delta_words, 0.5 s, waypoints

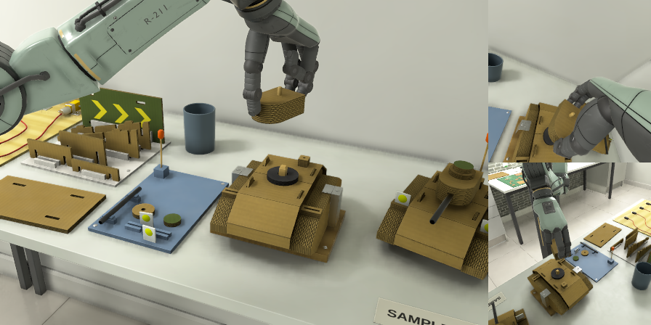R 57 271 745, 0 100 0, 70 0 71, 78, tips 19 7 149, 31 104 150, 8 105 150, -13 52 68. Camera 1354, 1 47 88, 100 -2 0

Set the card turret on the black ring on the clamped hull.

R right 17 down 63 near 13 ccw 20 close 15t500516500i499491500m500492499r500500500
